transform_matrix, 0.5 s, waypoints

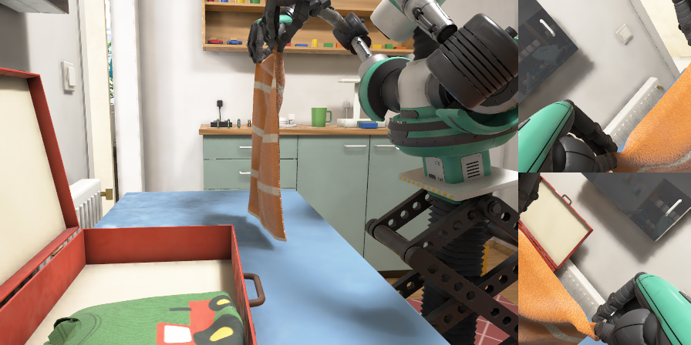R 484 -97 420, 26 12 -96, 88 37 28, 0, tips 15 45 123, 22 55 127, 5 40 121, -13 47 121, -28 49 109. L 485 130 424, 26 -12 -96, -88 37 -29, 0, tips 15 -39 125, 22 -53 127, 5 -51 127, -13 -47 122, -28 -49 109. Base. Camera 630 948 304, -13 -98 -17, -99 13 1
right matrix: -0.392 0.882 0.260 0.484 0.920 0.374 0.117 -0.097 0.006 0.285 -0.959 0.420; gripper: 0.000; thumb: 0.015 0.045 0.123; index: 0.022 0.055 0.127; middle: 0.005 0.040 0.121; ring: -0.013 0.047 0.121; little: -0.028 0.049 0.109
left matrix: -0.388 -0.883 0.263 0.485 -0.922 0.369 -0.117 0.130 0.007 -0.288 -0.958 0.424; gripper: 0.000; thumb: 0.015 -0.039 0.125; index: 0.022 -0.053 0.127; middle: 0.005 -0.051 0.127; ring: -0.013 -0.047 0.122; little: -0.028 -0.049 0.109
base: 0.000 0.000 0.000

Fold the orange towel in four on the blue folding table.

right matrix: -0.376 0.896 0.235 0.469 0.927 0.362 0.101 -0.141 0.005 0.256 -0.967 0.416; thumb: 0.021 0.081 0.101; index: 0.018 0.029 0.114; middle: 0.005 0.036 0.119
left matrix: -0.371 -0.897 0.240 0.470 -0.929 0.357 -0.101 0.094 0.005 -0.261 -0.965 0.420; thumb: 0.021 -0.080 0.101; index: 0.018 -0.025 0.113; middle: 0.005 -0.038 0.119; ring: -0.013 -0.048 0.121
